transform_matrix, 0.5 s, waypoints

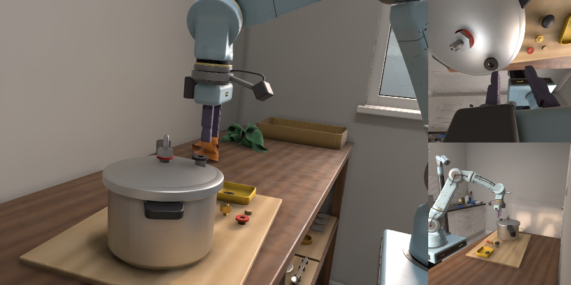R 492 268 210, 1 0 -100, 18 -98 0, 40. Camera 220 852 335, 40 -89 -21, -90 -42 8
matrix: 0.984 0.178 0.009 0.492 0.178 -0.984 -0.003 0.268 0.008 0.004 -1.000 0.210; gripper: 0.040

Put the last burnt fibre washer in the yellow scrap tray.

matrix: 0.993 0.115 0.010 0.492 0.115 -0.993 0.005 0.302 0.011 -0.004 -1.000 0.205
